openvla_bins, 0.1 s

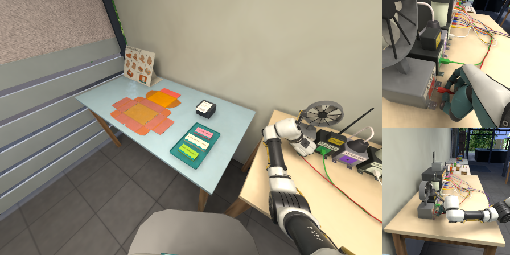R 560 100 663, 34 30 89, 73 51 -45, 1, tips 17 34 106, 19 56 108, 7 45 62, -10 43 56, -22 42 51. Base. Camera 582, -1 -68 -74

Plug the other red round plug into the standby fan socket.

128 128 128 128 128 128 0 128 128 128 128 128 128 128 128 128 128 128 128 128 128 128 128 128 128
